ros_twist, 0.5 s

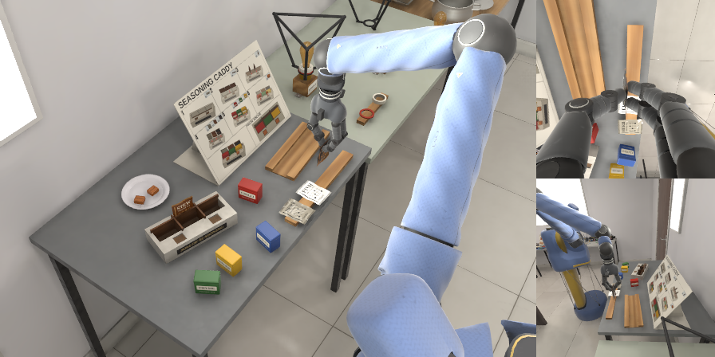R 278 -930 148, -1 0 -100, -90 44 1, 0, tips 0 -11 177, 15 11 178, -15 11 178. Base. Camera 217 375 1333, 12 -68 -72, -98 -18 0

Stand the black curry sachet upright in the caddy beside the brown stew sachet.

twist: {linear: {x: 0.215, y: 0.141, z: 0.033}, angular: {x: 0.02, y: 0.03, z: -0.19}}
gripper: {position: 0.000}
thumb: {thumb_x: 0.000, thumb_y: 0.000, thumb_z: 0.000}
index: {index_x: 0.000, index_y: 0.000, index_z: 0.000}
middle: {middle_x: 0.000, middle_y: 0.000, middle_z: 0.000}
cmd_vel: {linear: {x: 0.000, y: 0.000}, angular: {z: 0.000}}
